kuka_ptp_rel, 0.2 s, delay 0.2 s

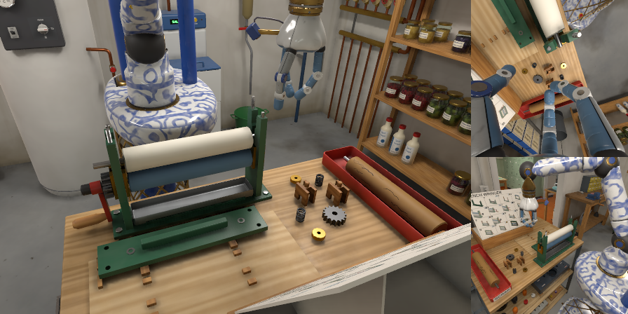R joints 10 31 56 88 -26 76 -75, 473 226 283, -1 0 -100, -55 83 0, 42, tips 0 -67 146, 9 4 147, -8 5 147. Torso joints 585. Base. Camera 987 -125 519, -77 34 -54, 39 92 2

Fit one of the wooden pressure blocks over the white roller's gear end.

PTP_REL {A1 -5.13, A2 3.68, A3 -4.75, A4 -0.83, A5 -1.02, A6 -3.27, A7 12.49}
GRIP(42.2)
